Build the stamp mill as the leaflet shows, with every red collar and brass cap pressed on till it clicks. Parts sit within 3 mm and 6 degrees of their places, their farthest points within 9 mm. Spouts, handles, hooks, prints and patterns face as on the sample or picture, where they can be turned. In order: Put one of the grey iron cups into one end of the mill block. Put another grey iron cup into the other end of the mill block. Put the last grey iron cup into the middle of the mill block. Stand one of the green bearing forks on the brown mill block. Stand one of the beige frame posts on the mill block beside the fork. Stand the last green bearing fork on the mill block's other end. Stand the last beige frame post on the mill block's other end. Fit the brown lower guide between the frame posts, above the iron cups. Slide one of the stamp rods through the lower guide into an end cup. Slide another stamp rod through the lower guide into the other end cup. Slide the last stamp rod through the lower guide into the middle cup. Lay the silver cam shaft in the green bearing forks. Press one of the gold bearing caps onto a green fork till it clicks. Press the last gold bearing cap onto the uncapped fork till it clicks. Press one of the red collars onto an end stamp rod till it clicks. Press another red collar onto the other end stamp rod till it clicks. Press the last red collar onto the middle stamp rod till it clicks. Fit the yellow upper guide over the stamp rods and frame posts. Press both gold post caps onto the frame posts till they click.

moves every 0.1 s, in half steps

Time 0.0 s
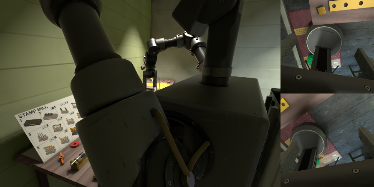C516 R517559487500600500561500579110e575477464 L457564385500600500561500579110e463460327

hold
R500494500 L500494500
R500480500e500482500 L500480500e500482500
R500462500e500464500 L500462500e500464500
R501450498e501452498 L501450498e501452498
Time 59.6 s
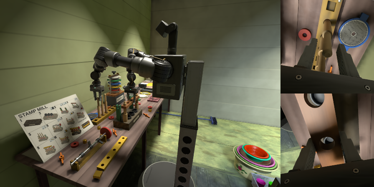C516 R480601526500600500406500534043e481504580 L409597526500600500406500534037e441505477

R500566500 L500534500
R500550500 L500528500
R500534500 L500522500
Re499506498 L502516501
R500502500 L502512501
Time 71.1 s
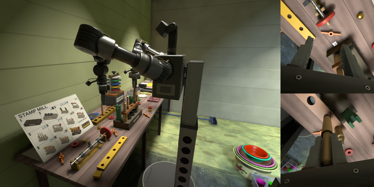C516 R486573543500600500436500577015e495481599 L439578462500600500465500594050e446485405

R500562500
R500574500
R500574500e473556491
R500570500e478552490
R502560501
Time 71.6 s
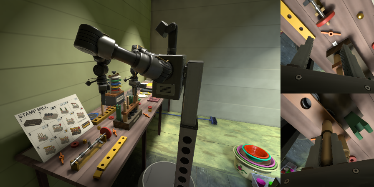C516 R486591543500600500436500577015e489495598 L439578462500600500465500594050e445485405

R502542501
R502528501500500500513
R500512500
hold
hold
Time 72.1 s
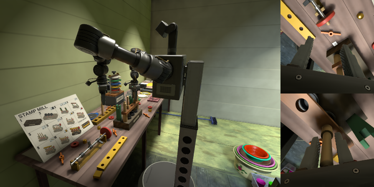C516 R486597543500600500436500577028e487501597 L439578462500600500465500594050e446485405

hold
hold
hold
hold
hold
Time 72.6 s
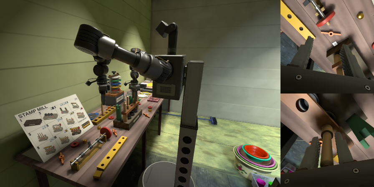C516 R486597543500600500436500577028e487501597 L439578462500600500465500594050e446485405

R500476500
R500450500
R502420501
R498404499
R482404499501508502500e534418503
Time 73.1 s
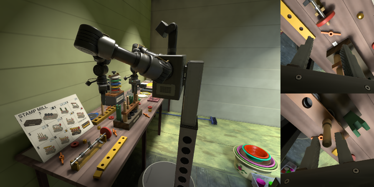C516 R486583543500600500436500577028e491489599 L439578462500600500465500594050e446485405

R459416498500518506500
R431436494498524508500
R407454492498526508508
R394474495498528508500
R390488494500528508500
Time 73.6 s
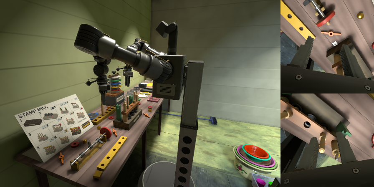C516 R468567542494600500453497588036e495479596 L439578462500600500465500594050e445485405

R388500493500528508500e478510459
R388508493497528510500e475516454
R390516494497526510500
R390522494497526510500
R392532494497526510500 L500500500
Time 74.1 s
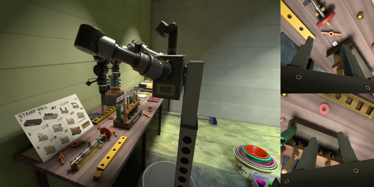C516 R439569540487599500476497597036e488485584 L439578462500600500465500594050e446485405

R396540495495526511500
R410554495495526511500
R429560496497524510500
R453558498498518508500
R477544500498512506500
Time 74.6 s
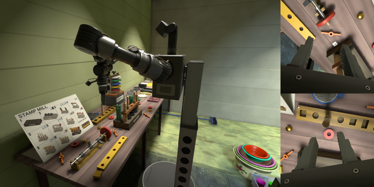C516 R418581539480598500497499600036e481498573 L439578461500600500465500594050e446485405

R492526500e497512497
Re501498498
R502500501
hold
R500504500
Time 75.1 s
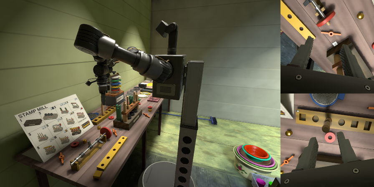C516 R417585539479598500500500600036e480500573 L439578461500600500465500594050e445485405

R496520501
R492538500
R490552499
R487558501
R487558501
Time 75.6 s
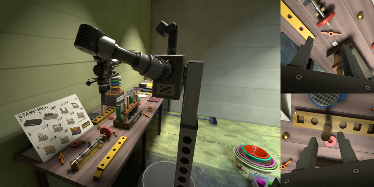C516 R415595539479598500499500600036e479507571 L439578461500600500465500594050e445485405

R487556501
R492544500500500500500
R494532500
R498516499
hold
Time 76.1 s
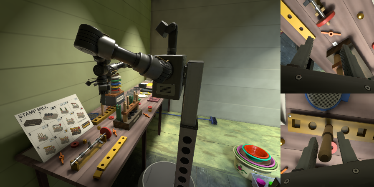C516 R413605539479598500500500600036e478516568 L439578461500600500465500594050e445485405

hold
R500498500500500500464
hold
hold
hold
hold
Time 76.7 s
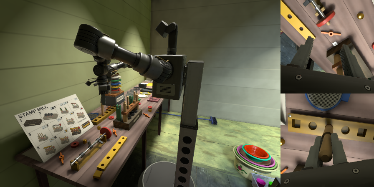C516 R413605539479598500500500600015e478516568 L439578461500600500465500594050e445485405

hold
R501496502
R501480502
R500460500
R500454500
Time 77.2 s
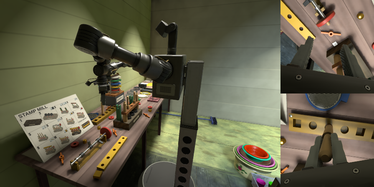C516 R413601539479598500500500600015e478513568 L439578461500600500465500594050e445485405

R501460498
R500476500
R500490500
hold
hold
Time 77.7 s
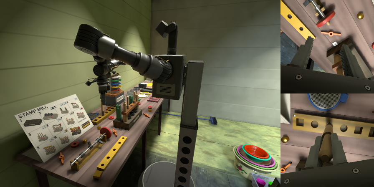C516 R413596539479598500500500600015e478510569 L439578461500600500465500594050e445485405

R506476500500494500500e503474503 L497510495499494498484
R515450498500486500500 L495524488498486493500
R535428493501478498500 L490538483496478491500
R554420490501472498500 L487548478495472488500
R572422486501470498500 L486552476491470487500
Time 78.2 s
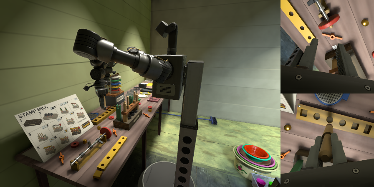C516 R419583538480598498485499599015e481498574 L437585458507600498452505588034e443491405

R583430485499468498500e530432549 L486554476491470487500e485532510
R589436484499468498500 L485554477491470487500
R593440483501468498500 L485552477491468487500
R596446482501468498500 L487552478489468487500
R598450480501468498500 L487554478489470489500
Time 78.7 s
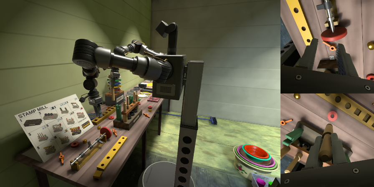C516 R442567533482598493458499591015e489483587 L433599452521598493431520570034e439500408

R598456482501470498500e533456531 L487554478486472490500
R602462482498470499500e534458528 L487556478487470488500
R607474481498468499500e528468526 L489554480486470490500
R608488481498468499500e521480522 L490556483486470490500
R596510482500470500500e507494512 L493552486486474490500
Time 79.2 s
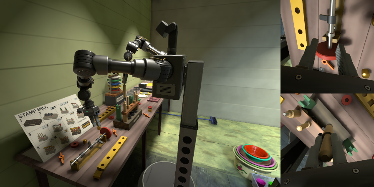C516 R468559528484598487435499576015e497474594 L430613447533594488418535546034e435511414

R581532484500474500500e497508505 L495548488486476492500
R553540489498480499500 L497536495489482495500
R527536493498486499500 L499524498493488496500
R511520499500492500500 L500512500
R504508499
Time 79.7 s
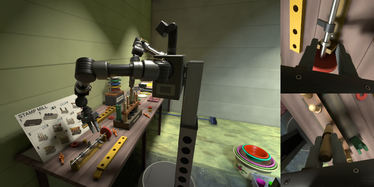C516 R480567526486598484423499564015e495477594 L429622445540590485415543531034e433519420

hold
hold
R500510500 L504506499
R499522502498500499500 L507514498
R499528502 L509522496e501526490
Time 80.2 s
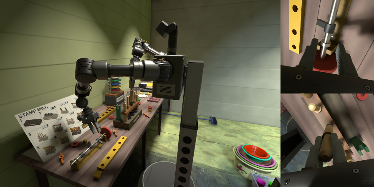C516 R480569526486598484423500564015e494479594 L430623445540591485415542531034e433520420

R499530502 L511524497e501530488
R500544500 L514526495
R501562498 L514526493
R500572500 L512526495
R500576500 L511526497
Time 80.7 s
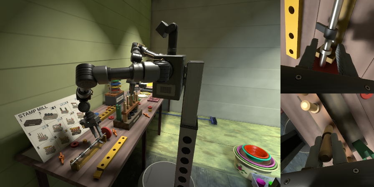C516 R480582526486598484423500564015e489491593 L433630444540591485415542531034e434526418

R499570502e478552488 L509520498
R501560502e484544492 L509516498
R502540501 L505512497
R502526501 L505510497
R500512500
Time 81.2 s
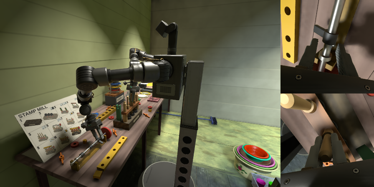C516 R480596526486598484423500564015e485502592 L435634443540591485415542531034e434528418

L502502501
hold
R502502501500500500513 L500500500500500500466
hold
hold
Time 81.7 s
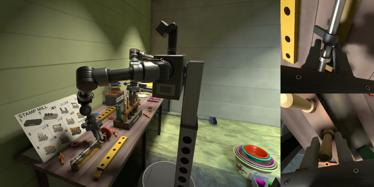C516 R480597526486598484423500564028e484502592 L435635443540591485415542531016e434529418

hold
hold
hold
R500488500 L502488501
R500470500 L502470501
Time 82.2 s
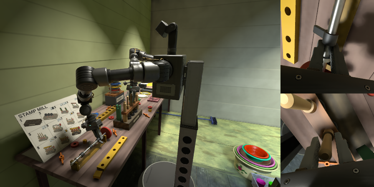C516 R480595526486598484423500564028e485501592 L435634443540591485415542531013e434528417

R500456500 L500456500
R502458501 L499452502
R504470501 L499464502
R502486501 L499480502
L500494500
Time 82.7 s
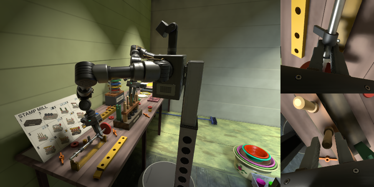C516 R480588526486598484423500564028e487495593 L435626443540591486415542531013e434523415

hold
hold
R502480501 L503470505
R502458501 L505442512
R503440505500498500500 L509414529501500502500
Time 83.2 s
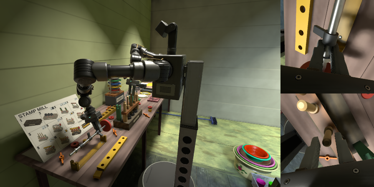C516 R480582526486598484423500564028e488491593 L435619445539591486415542531013e435519414

R503432513500496500500 L518404542503500503500
R500434537500492500500 L522398558503500503500
R500448564502490501526e549462565 L525402562503500503500e504436518
R500468585502488501500e554480578 L525406571e504430530
R505488592501488498500e554500585 L526412575502500501500e506424541
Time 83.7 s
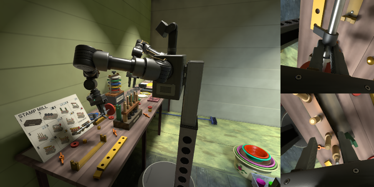C516 R480570540488598483418499557045e499481606 L441595460537592488413538532013e436504416

R513506592501488498500e554516587 L528416580504500501500e506430547
R520518590500488500500e551524582 L532422583e508442548
R531530585502488501500e550532577 L535430588503500503500e504456555
R538540576502488501500e548538569 L535438594503500503500e503466561
R545552566500488500500e544546561 L537448601503500503500e502472571
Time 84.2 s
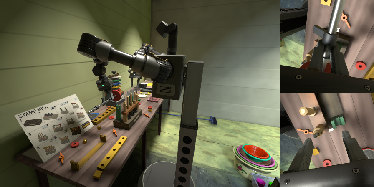C516 R487577561490598482412500548054e512488627 L449577482534594491412535533013e437490429

R547558556500488500500 L539458603504500501500e504476578
R550566546500488500500 L538466605504500501500
R548570538500488500500 L538474605503500503500
R548574529500488500500 L540480608503500503500
R547576525502488501500 L540486608503500503500
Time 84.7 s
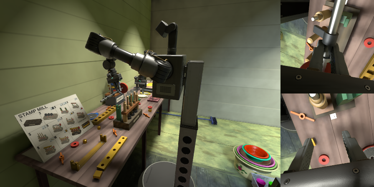C516 R499595572492598481408500538054e521504639 L460570510532594493411532533013e439486451

R550580522502490501500 L542490608504500501500
R551578518500490500500 L542496608504502501500
R552578514500488500500e527570522 L540506608503500503500e514504557
R554576514500488500500 L540516606505500503500e533514596
R557572511500488500500 L536534598e534528598
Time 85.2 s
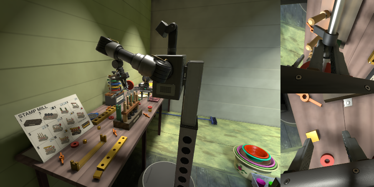C516 R513615576494598481404500528054e527523645 L470573538530595496411530534013e445488476

R560568508500488500500 L534554590501502502500
R558562507500490500500 L526570573503500505500
R551554503500492500500 L519576555
R533542500500492500500 L510566532503498503500
R517530498 L503546513
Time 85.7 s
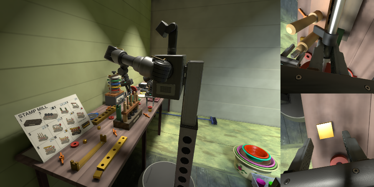C516 R525629578496598480402500520054e538538648 L476590553528596498410527535013e452501495

R507516498 L498522501
hold
hold
hold
hold
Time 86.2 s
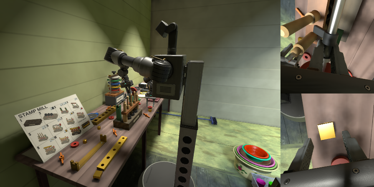C516 R525631577496598480402500520054e539540648 L476592553528596499410527535013e452503495

hold
L499498498
L499498496
hold
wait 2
R501504496 L500502500502500501500
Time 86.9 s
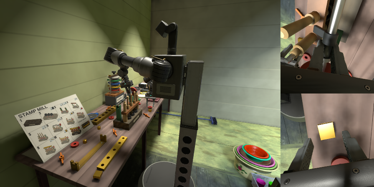C516 R525631577496598480402500520054e539540648 L476592553528596499410527535013e451503495

R499510496 L500510500504502499500
R500516494500502500500 L501514498
R500518494 L501512496502500499500
R502522494500502500500 L499512496
R500522494 L499514496498500499500
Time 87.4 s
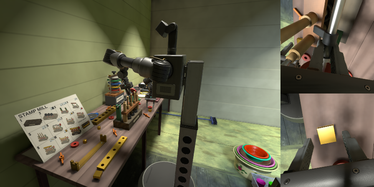C516 R525635576496598480402500521054e538544647 L476596553529596501410526536013e450506493

R500520494 L499518496495500503500
R499516496 L501520498493500504500
R501514498 L500520500491500504500
R501512498 L498520499491500504500
R499508498 L498520499491498504500
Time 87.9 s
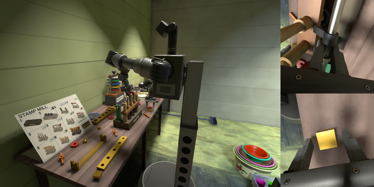C516 R525639575496598480402500521054e538547646 L475602552526596495410526534013e453509498

R499506496 L499516498493498502500
L501508498496500501500
L500500500
hold
R502500501500500500467
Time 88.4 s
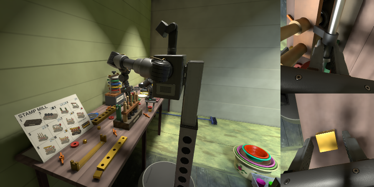C516 R525640575496598480402500521054e538548646 L475605552525596491409526533013e455511501

hold
hold
hold
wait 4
L500500500500500500513
hold
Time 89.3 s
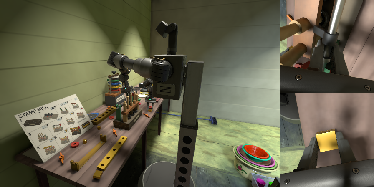C516 R525640575496598480402500521033e539548646 L475605552525596491409526533013e455511501

hold
hold
hold
L501500498
R500490500 L498488499
R498476499 L491466502
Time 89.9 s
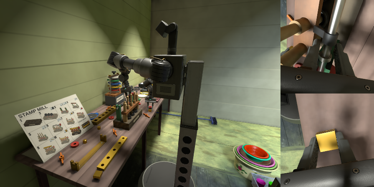C516 R525640575496598480402500521033e538548646 L475604552525596491409527533026e455510501

R494456500500502500500e482462504 L487444501
R485436502e474444504 L491434496499498502500
R476426506500502500500e474432504 L492430475
R465424507500504500500 L492422450501498502500
R459424506 L489422425501498504500
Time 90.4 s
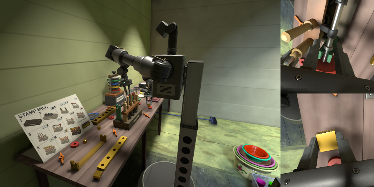C516 R520624576495598480403500524033e533534647 L473587548524597492408525532026e452498494

R456426503500504500500 L487434408501496504500
R456428501 L486454397501496504528
R454428502500504500500 L485470393
R454426500500504500500 L484484388499498504500
R455428496502504501500 L485494386499496504500
